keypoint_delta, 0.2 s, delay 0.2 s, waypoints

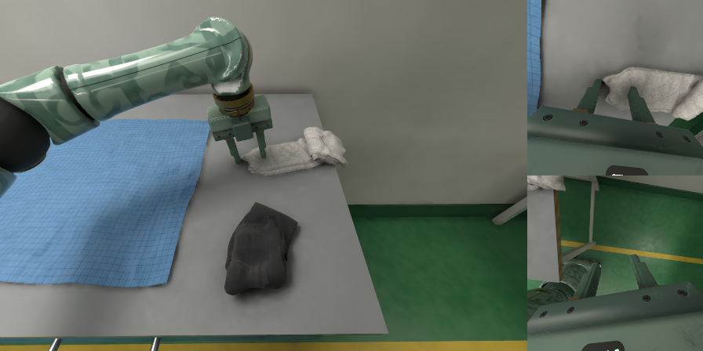R 357 160 198, -3 98 18, 93 -4 36, 52. L -30 323 350, 14 99 2, 97 -14 19, 46. Base. Head 0 48. Camera 487, 0 74 67, 100 0 0

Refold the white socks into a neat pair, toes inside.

R499500499500501501500500501 L500503499 B500500500 E500503
